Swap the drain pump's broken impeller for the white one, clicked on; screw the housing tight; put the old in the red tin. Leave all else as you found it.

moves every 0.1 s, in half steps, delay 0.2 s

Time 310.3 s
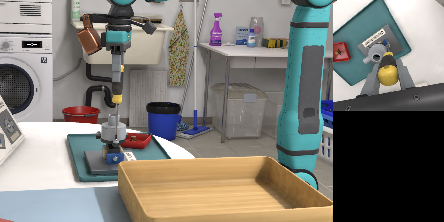C513 R473570611500600500481500402031

R501506497502642499500
R503506500500616500500
R503506500500574500500
hold
hold
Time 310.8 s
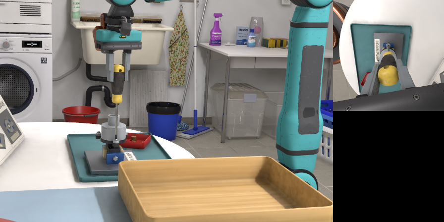C513 R473570611500600500411500455031

hold
hold
R499504502499502497500
R499502502499496497500
R504494500500490500500
R506486500500478500500
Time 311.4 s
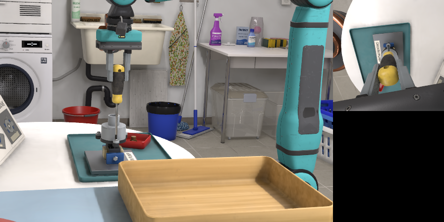C513 R473570611500600500407500462031

R512478497502456501500
R521476497502430501500
R536484492504400505500
R552496492506380509500
R571508494508368518500
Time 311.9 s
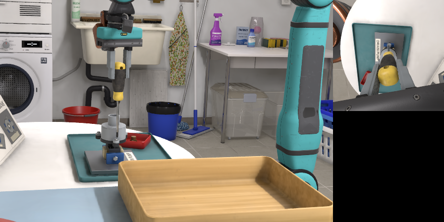C513 R475568611500600501422501438031

R579516498507366522500
R584522508504366527500
R578526520499370527500
R568530529494380527500
R558530537489390525500
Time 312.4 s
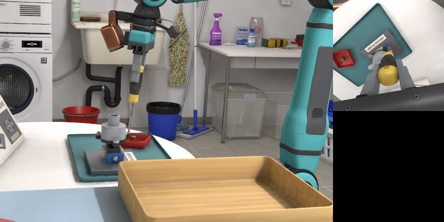C513 R489571610485599500502500400031

R549532539487398523500
R539532538486404520500
R528534540483408518500
R520534541481410515500
R509536540479410513500
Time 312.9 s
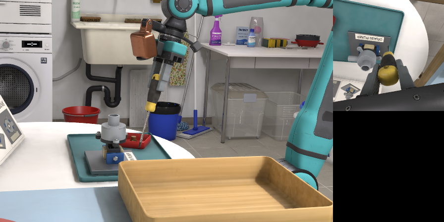C513 R499577617478595479566499425031

R500540539476410511500
R489546537475408508500
R481558536470406504500
R475566536465408501500
R478564530468428499500
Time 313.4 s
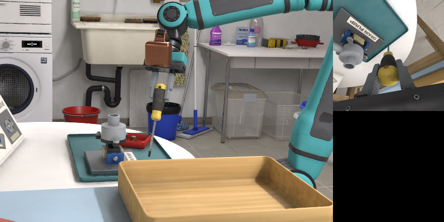C513 R500586625493587452599500486031

R485552523474452497500
R496528512
R503512505
R502502501498496499500
R502500501
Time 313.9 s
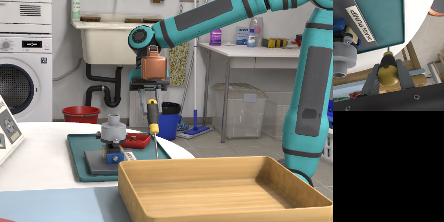C513 R497597630516577438597500525031

hold
hold
R502502501
R502508501
R501520504
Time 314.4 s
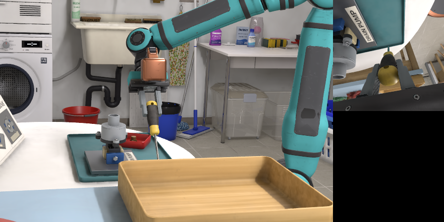C513 R497597630517577438596500527031

R497532510
R495540519
R491546531
R491554539
R491562539
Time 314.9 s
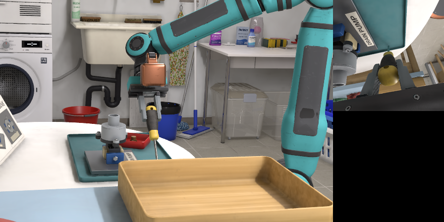C513 R496602632517576438596500527031

R492566537
R493566533
R493568531
R495568526
R497566520
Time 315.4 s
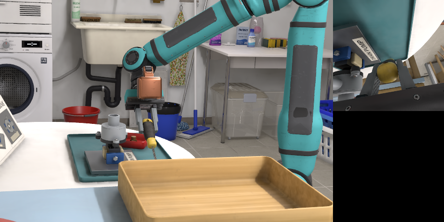C513 R494613640518576437596500527032

R498558516
R499550510
R500540508
R501530504
R501520502
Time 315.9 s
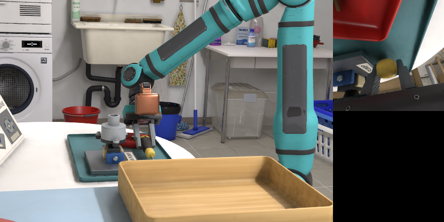C513 R493627644517576437596500527032

hold
R499506502502498501500
hold
hold
hold
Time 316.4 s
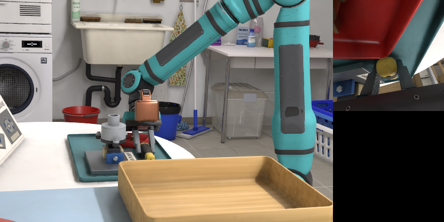C513 R493630645517576437596500527031

hold
R502498501500500500500
hold
hold
hold
R502498499500500500500
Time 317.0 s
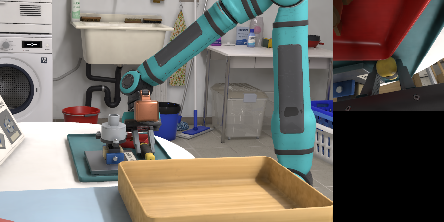C513 R492630645518575437596500527031

hold
hold
hold
R502498499500500500515
hold
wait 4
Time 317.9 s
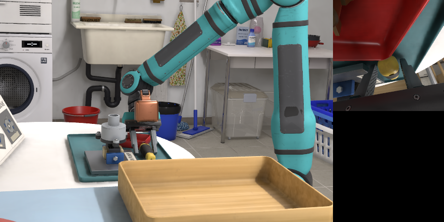C513 R493630645518575436596500527046

hold
hold
R500498500504500501500
hold
R501498498504500501500
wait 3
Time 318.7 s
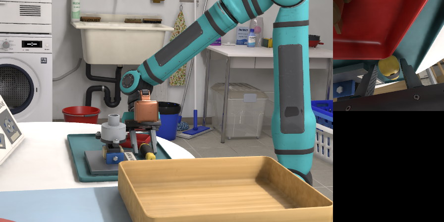C513 R492630645518576438596500527046

R498490506
R496480513500500500503
R492462527
R492444537500500500513
R489420545
R486396548502500501514
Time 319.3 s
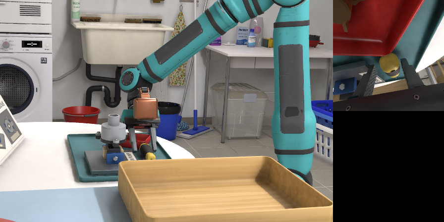C513 R492628646518576438596500527049

R489382540
R493374533500500500510
R495374524
R498380516500500500504
R497402510
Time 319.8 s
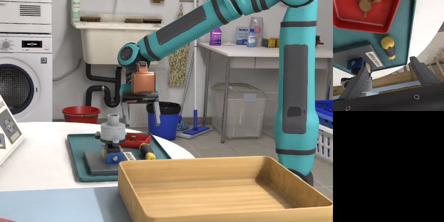C513 R489608655518577438596499527084

R499428504
R502458501
hold
R502492499
hold
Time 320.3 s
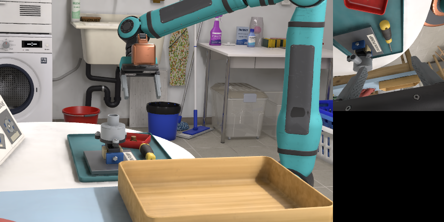C513 R488590658518577438596499527088

hold
hold
hold
hold
hold
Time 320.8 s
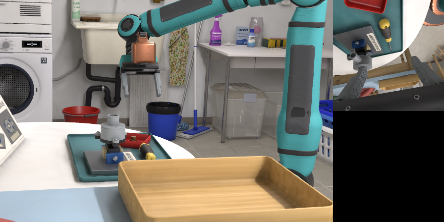C513 R488589658518577438596499527088

hold
hold
hold
hold
hold
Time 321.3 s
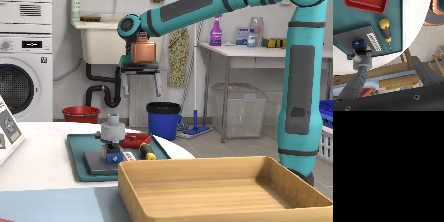C513 R488589658518577438596499527088

done
